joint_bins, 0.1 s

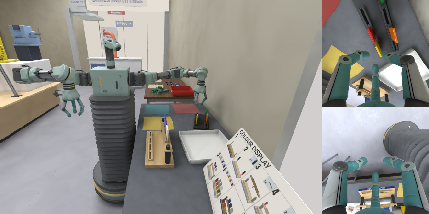R joints 105 39 -89 121 -112 113 83, 401 -149 229, 0 1 -100, -79 61 0, 44, tips 0 -30 146, 26 15 147, -26 15 146. L joints 85 119 -77 93 -128 122 10, 125 697 187, 1 -1 -100, 22 98 -1, 34, tips 0 25 147, 21 -12 146, -22 -12 147. Torso joints 341. Base. Camera 1294 307 617, -93 7 -37, 7 100 1

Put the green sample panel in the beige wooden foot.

128 128 128 128 128 128 128 79 128 128 128 128 128 128 128 128 128 125 128 126 113 131 123 112 61 128 128 128 128 128 128 128 128 128 128 128 128 128
